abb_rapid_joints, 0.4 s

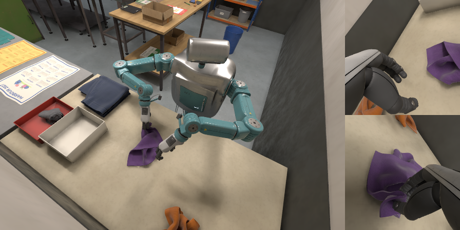R joints 93 54 -77 130 58 -72 50, 499 -144 848, -1 0 -100, 88 47 -1, 3, tips 17 40 122, 21 58 124, 4 59 124. L joints 113 28 -82 89 76 -70 35, 635 71 952, 0 0 -100, -88 47 0, 46, tips 15 -17 124, 21 -77 125, 4 -77 125. Torso joints 156. Base. Camera 939 221 1684, -56 -26 -79, -50 86 7
T_ROB_R: MoveAbsJ [93.2,53.6,-77.2,129.9,58.2,-72.1,50.2], vmax, fine, tool0;
T_ROB_R: g_MoveTo 3.1;
T_ROB_R: Set_thumb [16.7,40.4,122.3];
T_ROB_R: Set_index [20.7,57.8,124.3];
T_ROB_R: Set_middle [3.8,59.3,123.9];
T_ROB_L: MoveAbsJ [113.3,28.3,-82.4,88.8,75.5,-70.4,35.4], vmax, fine, tool0;
T_ROB_L: g_MoveTo 45.6;
T_ROB_L: Set_thumb [15.3,-16.8,124.1];
T_ROB_L: Set_index [21.0,-77.3,125.0];
T_ROB_L: Set_middle [4.1,-77.4,124.7];
Set_torso [156.1];
Set_base [0.0,0.0,0.0];

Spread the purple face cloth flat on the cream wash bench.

T_ROB_R: MoveAbsJ [93.1,47.7,-77.4,127.8,56.8,-72.9,50.8], vmax, fine, tool0;
T_ROB_R: g_MoveTo 0.0;
T_ROB_R: Set_thumb [17.5,52.8,117.3];
T_ROB_R: Set_index [20.0,48.7,121.2];
T_ROB_R: Set_middle [4.1,54.9,122.1];
T_ROB_L: MoveAbsJ [113.3,28.4,-82.4,88.9,75.5,-70.3,35.4], vmax, fine, tool0;
T_ROB_L: g_MoveTo 45.3;
T_ROB_L: Set_thumb [15.2,-17.5,124.1];
T_ROB_L: Set_index [21.0,-76.6,125.1];
T_ROB_L: Set_middle [4.1,-78.0,124.6];
Set_base [1.9,-9.9,-2.5];
